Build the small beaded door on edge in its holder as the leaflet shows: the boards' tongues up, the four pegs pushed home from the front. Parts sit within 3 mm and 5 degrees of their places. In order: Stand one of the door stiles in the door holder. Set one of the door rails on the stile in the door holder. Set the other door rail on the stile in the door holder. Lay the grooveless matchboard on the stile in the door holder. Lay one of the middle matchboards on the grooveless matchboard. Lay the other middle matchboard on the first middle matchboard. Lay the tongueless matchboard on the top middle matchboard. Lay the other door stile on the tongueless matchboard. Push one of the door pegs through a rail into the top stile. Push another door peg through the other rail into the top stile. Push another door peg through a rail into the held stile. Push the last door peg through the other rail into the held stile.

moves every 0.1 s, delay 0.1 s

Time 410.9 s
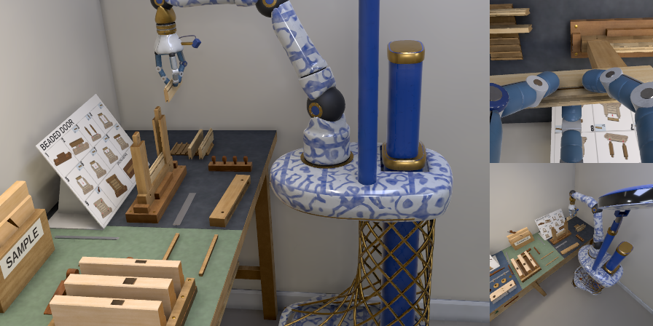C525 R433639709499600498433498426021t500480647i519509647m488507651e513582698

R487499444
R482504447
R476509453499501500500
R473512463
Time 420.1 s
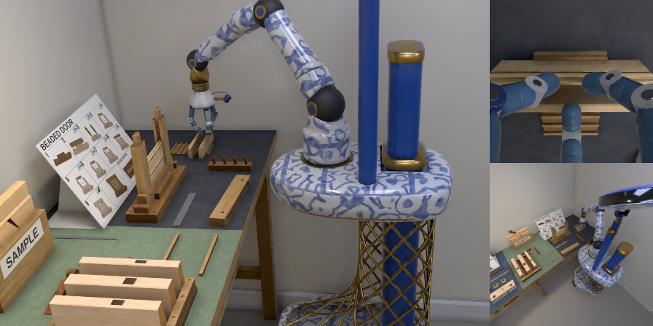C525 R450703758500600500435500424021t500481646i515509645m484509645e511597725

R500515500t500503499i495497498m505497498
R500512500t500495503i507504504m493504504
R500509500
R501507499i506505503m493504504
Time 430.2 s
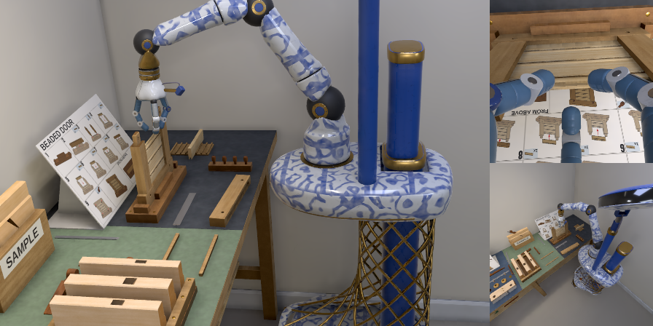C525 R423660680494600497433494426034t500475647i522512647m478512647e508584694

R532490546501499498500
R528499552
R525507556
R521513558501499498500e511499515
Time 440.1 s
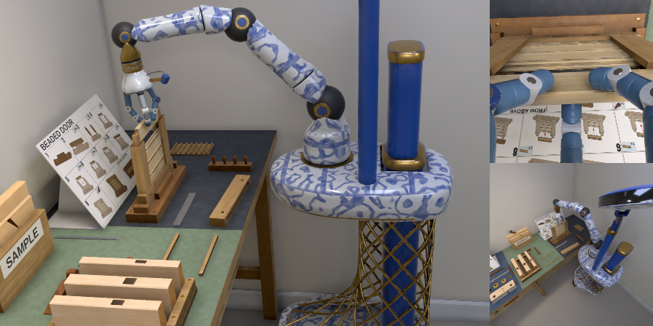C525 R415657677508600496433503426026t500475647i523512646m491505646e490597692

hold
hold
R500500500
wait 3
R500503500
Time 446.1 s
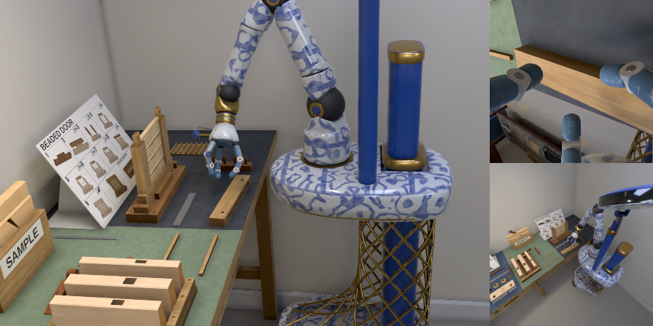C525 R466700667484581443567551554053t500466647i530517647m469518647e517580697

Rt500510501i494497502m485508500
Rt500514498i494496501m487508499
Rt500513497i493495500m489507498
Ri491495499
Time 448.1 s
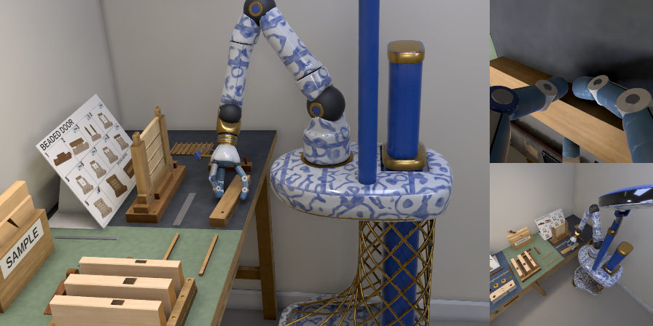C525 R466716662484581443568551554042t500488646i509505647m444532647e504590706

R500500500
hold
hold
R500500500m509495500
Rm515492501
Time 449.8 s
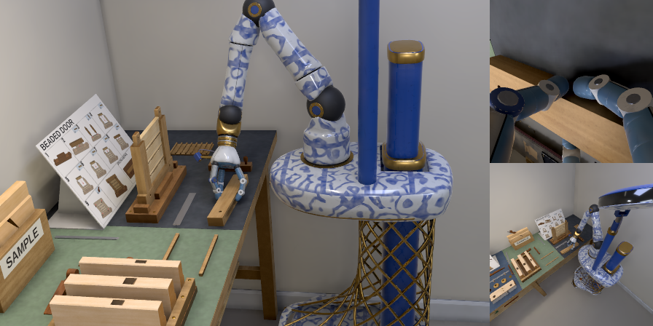C525 R466717661484581443567551553031t500488648i509505647m459524647e504591707

R500482499503496505500
R499477498504491509500
R499473497506486513500
R498472495509481517500
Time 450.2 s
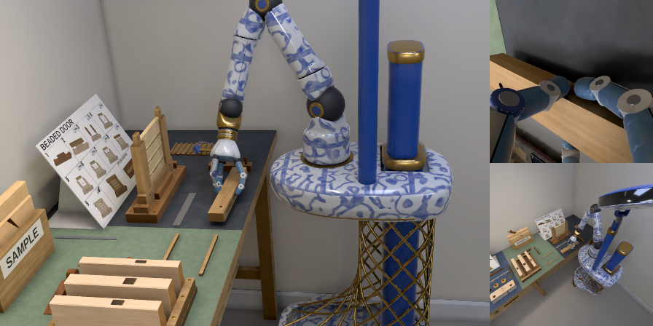C525 R466709661481582446557554562031t500489648i509507647m458524647e513582699

R496472493510479519500
R495474491509479519500
R494475489508479518500
R492475488508478519500
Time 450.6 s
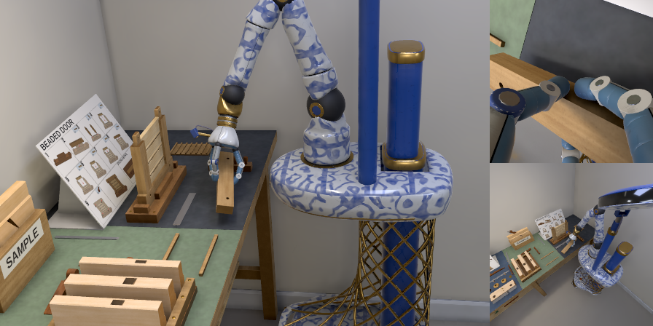C525 R464697658474584452518553583031t500489648i509507647m457524647e526576688

R491476486507477519500
R491477484507477518500
R490478483507478518500
R488478481506477518500
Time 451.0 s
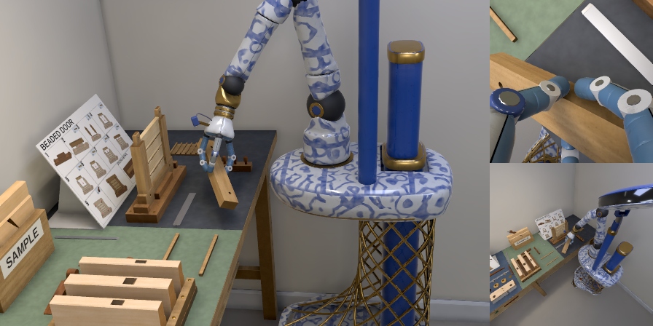C525 R459686651467582453475540588031t500489648i509507647m457523647e534573681

R487479480506476518500
R487480480506477518500
R486480478505477518500
R485481476504476517500
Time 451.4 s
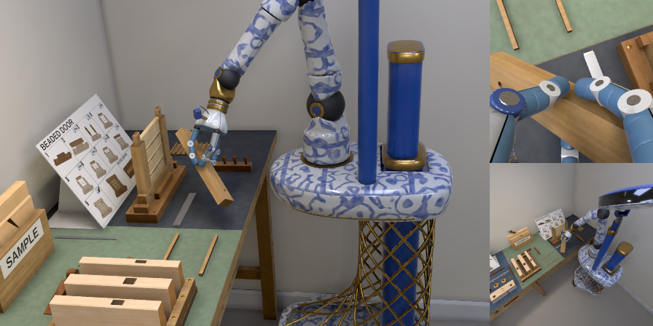C525 R454678643463578450441521577031t500489648i508507647m457523647e536573679

R484483475504476517500
R484484474504477518500
R483485473504477519500
R482487473504476519500
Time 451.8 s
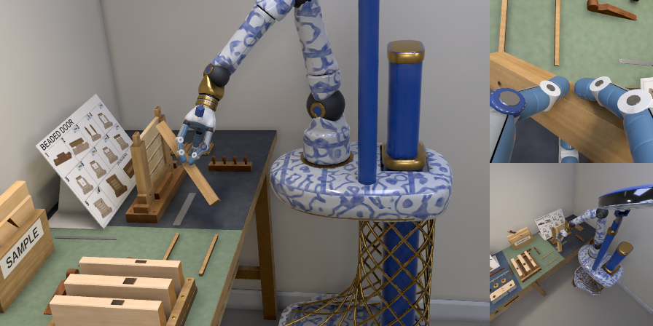C525 R447670632463573443414497551031t500489648i508507647m457522647e532574681

R481489471503476518500
R480491469502477519500
R479494467502477519500e464514515
R479499468502477519500
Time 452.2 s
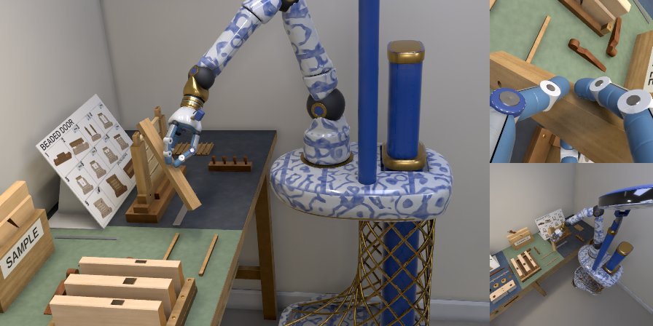C525 R438666619466567434407469517031t500489648i508507647m456522647e521577685

R479506468501477519500
R480515468501477519500
R482525473502478518500
R486531480502480517500
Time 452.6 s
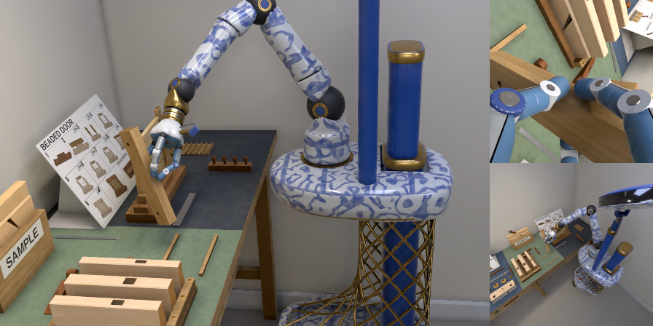C525 R427670603474561425422441479031t500489648i508507647m456522647e496591691

R492528488501485513500
R496521494501490508500
R499511498
R500503500500499501500
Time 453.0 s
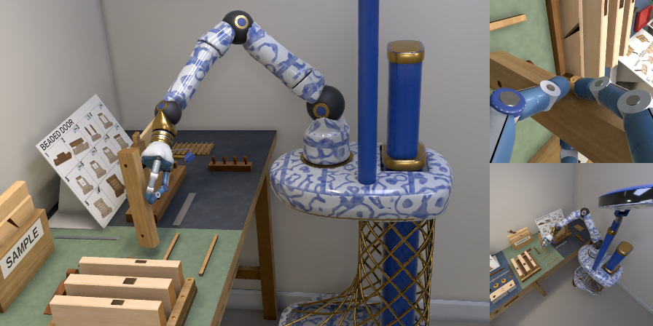C525 R424680598480559422438431463031t500489648i508507647m456522647e487600693

hold
hold
hold
R501500501500499501500
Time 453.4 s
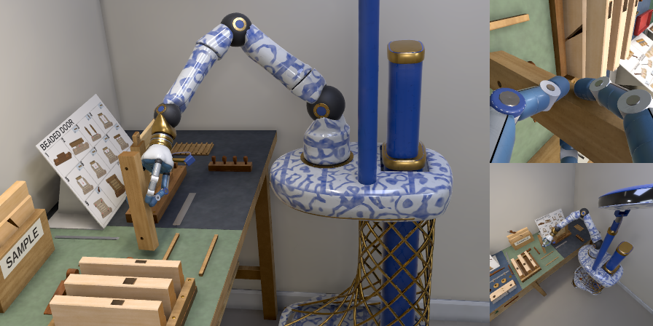C525 R424681598481559422439430462031t500489648i508507647m456522647e486601693

R501502501501498501500
R500503501501496501500
R500503500501495502500
R500504501502495502500
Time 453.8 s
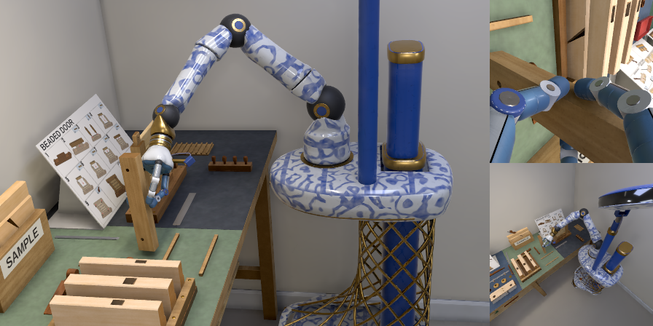C525 R424683598484560422443430458031t500489648i508507647m456522647e485602693

R500504501502495502500
R500504500501496502500
R500505501501497501500
R500505501
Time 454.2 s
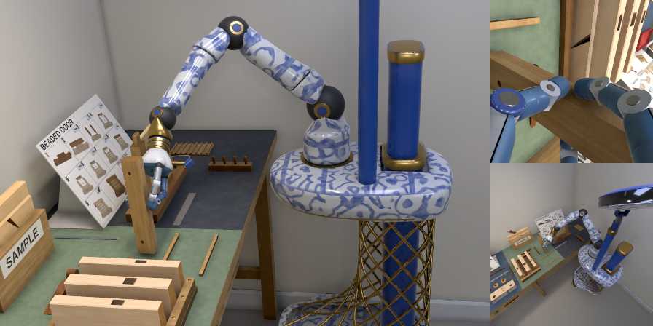C525 R424685598487561422447429453031t500489648i508507647m456522647e484602692

R500504500
R500504500
R500505500
R500505500
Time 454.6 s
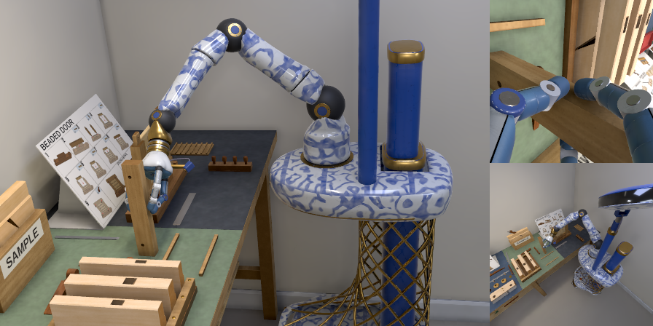C525 R424687598488562422447430452031t500489648i508507647m457522647e483604692

R500499500
Rt500497498i500495499
Rt500494498i500493498
Rt500493497i500493497
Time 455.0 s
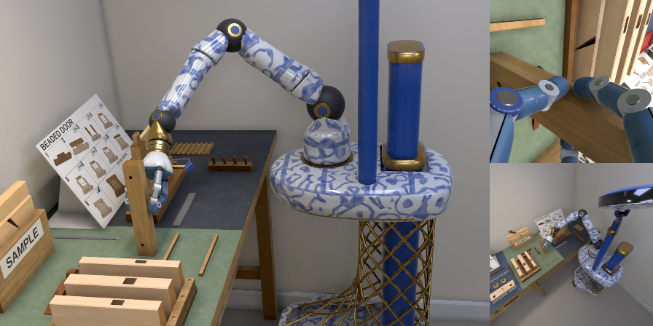C525 R424687598488562422447430452032t500486647i510503647m458522647e483604692

Rt500498497i498497497
Rt500503498i496502498
R500501501t500502500i503504499m498501500
Rt500490499i506504500m485508500
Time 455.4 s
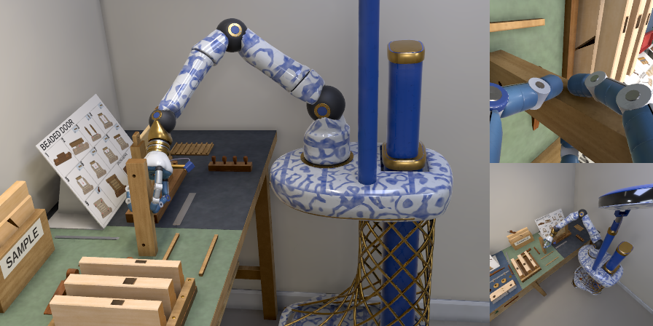C525 R424687598488562422447430453032t500483645i510500645m460521647e483604692

Rt500493497i507503499m485508499
Rt500491498i507502499m485508499
Rt500491501i507506500m489508498
Rt500493504i508509502m494506500
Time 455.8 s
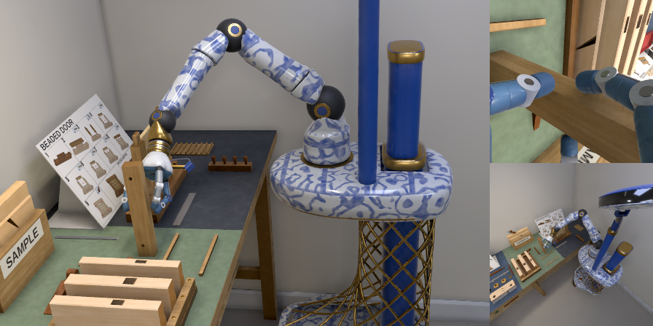C525 R424687598488562422447430452056t500475643i517504643m443530647e483604692

Ri508510503m496504500
Rt500499502m497503501
Rm497503500
Rt500499500
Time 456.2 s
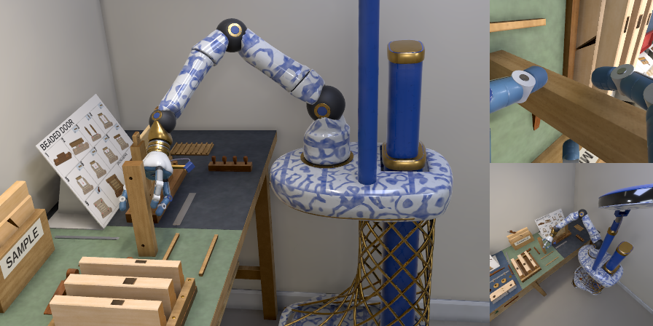C525 R424687598488562422447430452073t500469646i526514646m437536647e483604692

hold
hold
hold
R500497504t500496500i506504500m504497500
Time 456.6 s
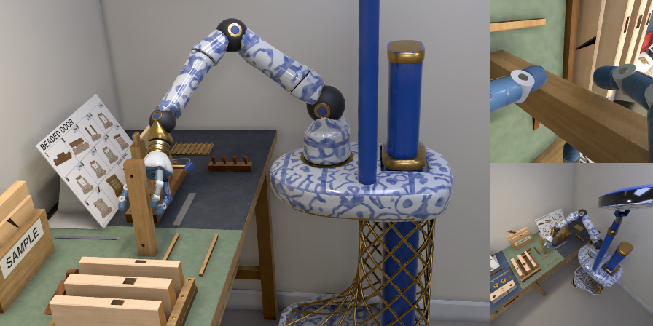C525 R424687598488562422447430452075t500468646i526514646m436537646e483604692

R501492509m509494500
R502484516500500501500m511494500
R504476521502500503500m511494500
R505465522505499507500m511494500
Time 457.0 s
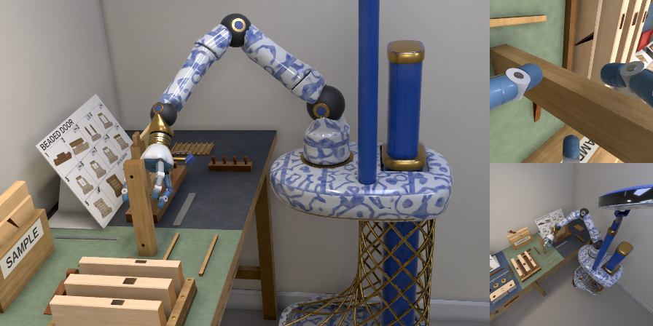C525 R425681605486562423449429452073t500464646i532518646m447531646e489598695

R507456519509498512500m511494500
R510451513513495516500m511494500
R512450507518491518500m510494500
R515456500523486517500m510494500
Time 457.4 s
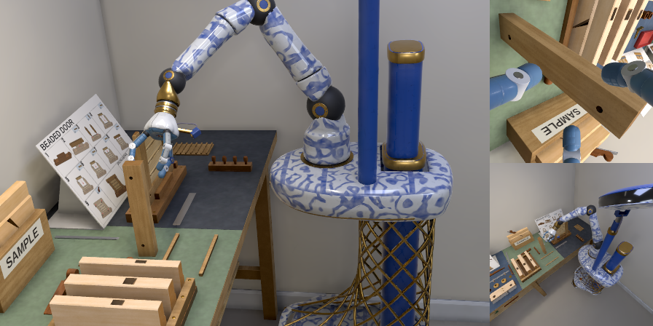C525 R429663611477570433465430438065t500464646i532518646m458524646e504586691

R517465493528482514500t500502500i498499500m501499500
R519478486531480512500t500506499i492495498m505497499
R520490480534480510500t500499500i500500501m503498500
R518505477535483509500i502501500m504498500
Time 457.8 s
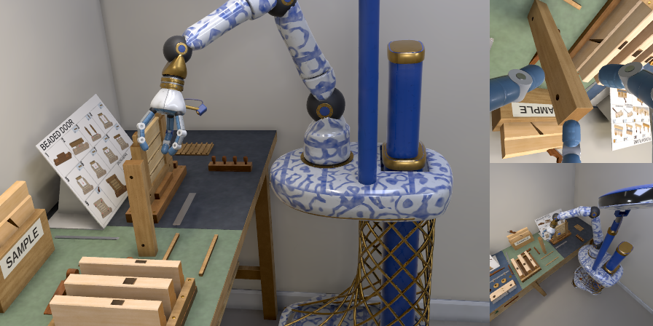C525 R438650607477591466501465406054t500467646i528516646m466520646e517578674

R515517476536486511500m503498501
R511526478536488513500i502501500
R508530480537490516500m501499500
R504532484535492520500
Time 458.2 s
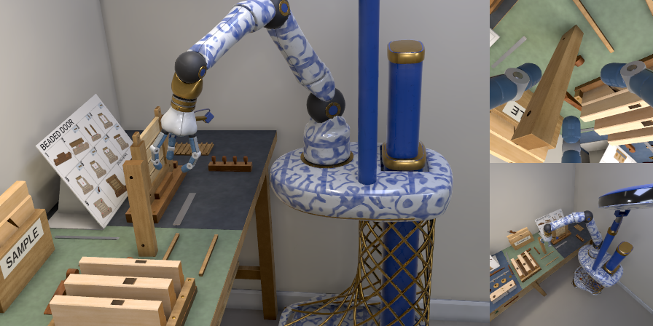C525 R442661599464593511521520404057t500463646i532518646m468518647e510584656

R502534487533492524500
R500534490530491527500
R499533492528489528500
R498534494525487530500
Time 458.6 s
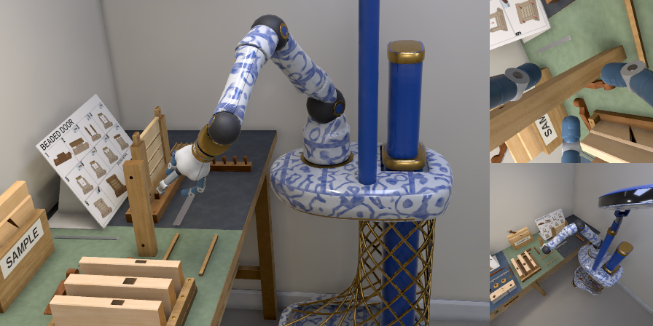C525 R441673596436566540517562424057t500463646i532518646m469518647e509592640

R496535496521485531500
R495535499516483531500e503540459
R495534500511481530500e501543464
R496528500506484523500
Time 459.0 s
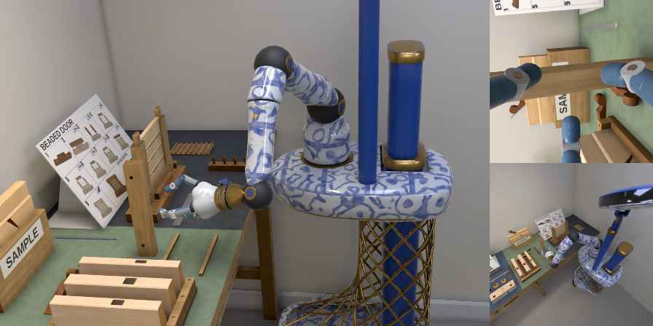C525 R438686595409519536498585448057t500463646i532518646m468518647e510607621

R497519500503489514500
R499510500502494507500
hold
hold
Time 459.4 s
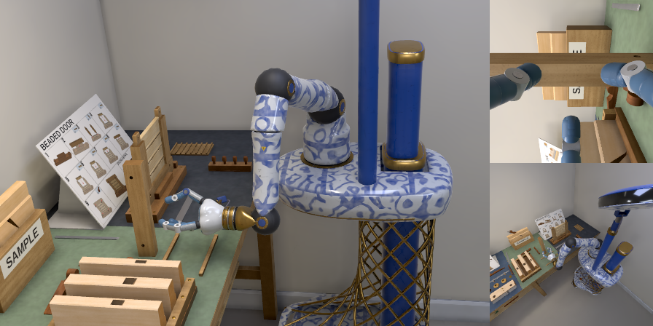C525 R436692594403500523488587451057t500463646i532518646m468518647e509619613

hold
R495500502500498500500
R489499504500496500500
R483499506500495500500
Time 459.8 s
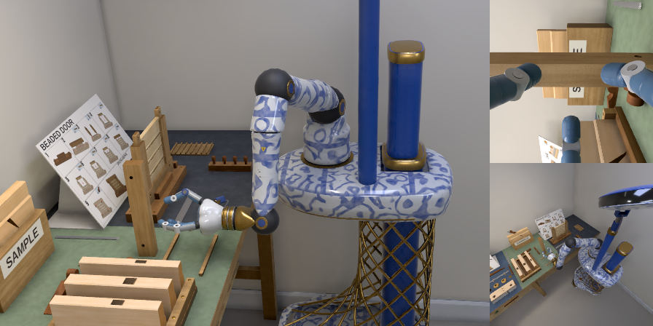C525 R435692595402500521489587451057t500463646i532518646m468518647e509619613

R480499506500494500500
R480500505500495500500
R481500504499497500500
R484500503
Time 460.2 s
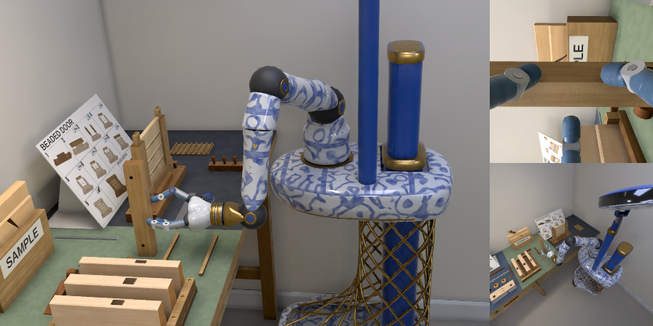C525 R426692597401500514493587451057t500463646i532518646m468518647e506618615

R487500502
R491499501
R494499501
R497500501
